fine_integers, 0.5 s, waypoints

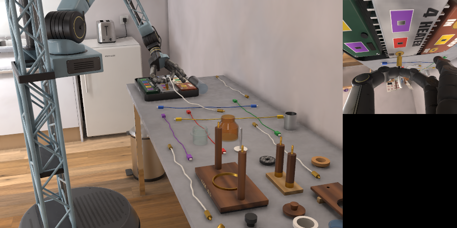R 567 106 93, -3 -71 -71, 96 -21 18, 0, tips 0 -12 159, 30 95 176, 0 6 161, -30 95 177. Base. Camera -250 -1659 599, 41 85 -33, 90 -44 -3
56745,10557,9291,19705,14650,-6375,0,0,-1247,15885,3034,9453,17649,0,627,16143,-3034,9486,17651,0,0,0

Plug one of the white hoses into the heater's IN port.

57451,11062,9315,20647,15758,-5075,0,0,-448,15315,3034,9445,17655,0,-714,15273,-3034,9451,17667,5,0,6
